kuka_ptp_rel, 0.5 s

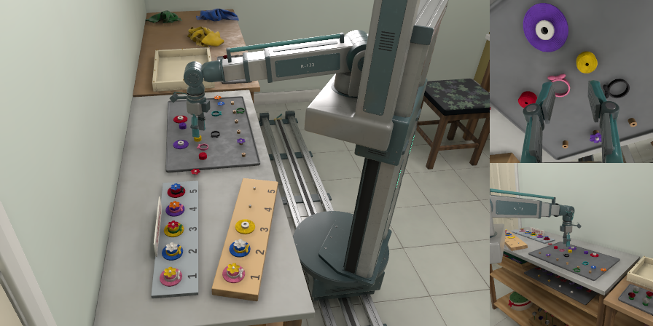R joints -29 83 55 55 0 -83 21, 543 274 68, -1 0 -100, 14 -99 -1, 42. Torso joints 656. Base. Camera -261 1426 944, 38 -71 -59, -89 -46 0

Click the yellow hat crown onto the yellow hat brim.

PTP_REL {A1 1.56, A2 -0.07, A3 3.1, A4 3.1, A5 -0.06, A6 0.04, A7 -1.27}
